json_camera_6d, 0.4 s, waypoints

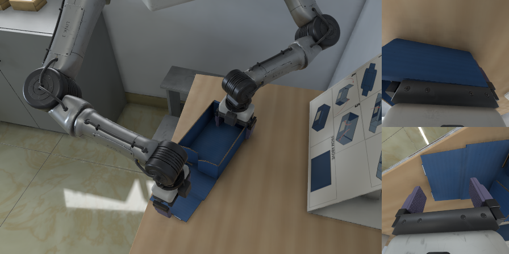R -45 181 762, 5 60 80, 46 -72 51, 94. L 141 -2 925, 4 64 77, 85 38 -36, 94. Camera 733, -4 -65 -76
{"right": {"position": [-0.045, 0.181, 0.762], "rotation": [-0.885, -0.346, 0.311, 0.463, -0.723, 0.513], "gripper": 0.094}, "left": {"position": [0.141, -0.002, 0.925], "rotation": [0.526, -0.668, 0.527, 0.850, 0.381, -0.365], "gripper": 0.094}}

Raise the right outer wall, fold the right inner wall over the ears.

{"right": {"position": [-0.045, 0.182, 0.767], "rotation": [-0.887, -0.342, 0.310, 0.460, -0.723, 0.515], "gripper": 0.094}, "left": {"position": [0.142, 0.003, 0.936], "rotation": [0.536, -0.659, 0.527, 0.843, 0.390, -0.371], "gripper": 0.094}}
